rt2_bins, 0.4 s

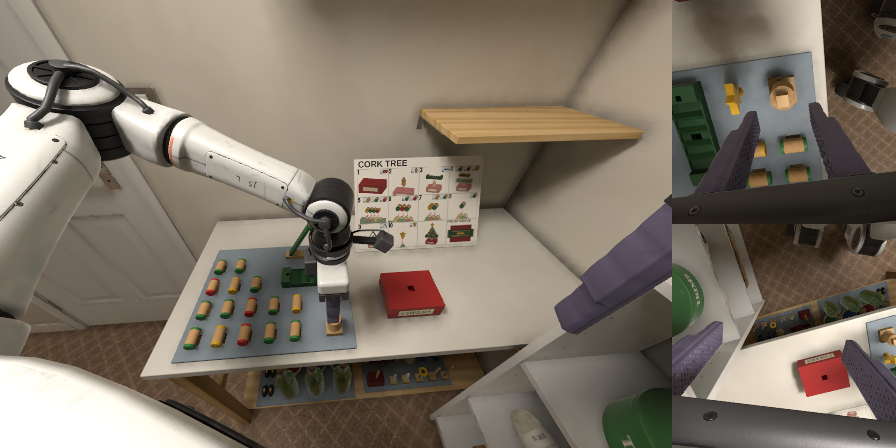R 309 -200 384, 0 0 -100, 0 100 0, 128. L 382 125 127, 0 0 -100, -91 -42 0, 54. Base. Head 20 41. Camera 149 29 569, 71 26 -65, 35 -94 0

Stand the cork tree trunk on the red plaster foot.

0 128 128 128 128 128 128 0 130 125 85 126 127 126 148 128 128 128 128 128
